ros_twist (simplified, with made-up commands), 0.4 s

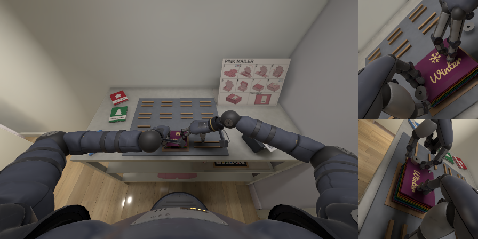R 430 -71 60, 3 15 -99, 18 97 16, 96, tips 16 -9 124, 24 102 126, 6 102 125, -10 40 66, -21 39 59. L 411 67 71, 0 0 -100, -99 12 0, 31, tips 15 -24 125, 23 -69 126, 6 -70 125, -10 -40 66, -21 -39 60. Base. Head 0 52. Camera 125 0 616, 61 0 -79, 0 -100 0

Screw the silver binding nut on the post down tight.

right_twist: {linear: {x: 0.000, y: 0.000, z: 0.000}, angular: {x: 0.00, y: 0.00, z: 0.00}}
right_gripper: {position: 0.096}
right_thumb: {thumb_x: 0.000, thumb_y: 0.000, thumb_z: 0.000}
right_index: {index_x: 0.000, index_y: 0.000, index_z: 0.000}
right_middle: {middle_x: 0.000, middle_y: 0.000, middle_z: 0.000}
right_ring: {ring_x: 0.000, ring_y: 0.000, ring_z: 0.000}
right_little: {little_x: 0.000, little_y: 0.000, little_z: 0.000}
left_twist: {linear: {x: 0.000, y: 0.000, z: -0.005}, angular: {x: 0.00, y: 0.00, z: 0.02}}
left_gripper: {position: 0.005}
left_thumb: {thumb_x: 0.003, thumb_y: -0.041, thumb_z: -0.009}
left_index: {index_x: 0.000, index_y: 0.026, index_z: -0.005}
left_middle: {middle_x: 0.000, middle_y: 0.030, middle_z: -0.007}
left_ring: {ring_x: 0.000, ring_y: 0.000, ring_z: -0.004}
left_little: {little_x: 0.000, little_y: 0.000, little_z: -0.004}
cmd_vel: {linear: {x: 0.000, y: 0.000}, angular: {z: 0.000}}
head: {pan: 0.00, tilt: 0.00}
